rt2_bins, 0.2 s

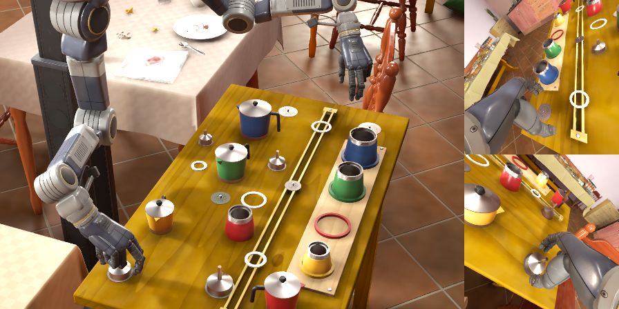R 266 -462 31, 1 0 -100, 100 5 1, 63, tips 15 8 125, 23 86 125, 6 86 125, -10 40 66, -21 39 59. L 584 300 126, 0 0 -100, -59 81 0, 81, tips 15 1 124, 24 -95 125, 6 -95 126, -10 -40 66, -22 -39 60. Base. Camera 908 -1452 1159, -29 76 -59, 93 36 0

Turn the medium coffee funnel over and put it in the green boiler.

0 128 128 120 128 128 128 89 128 128 128 128 128 128 128 128 128 128 128 128 128 128 128 128 128 128 128 128 128 39 128 128 128 128 128 128 128 128 128 128 128 128 128 128 128 128 128 128
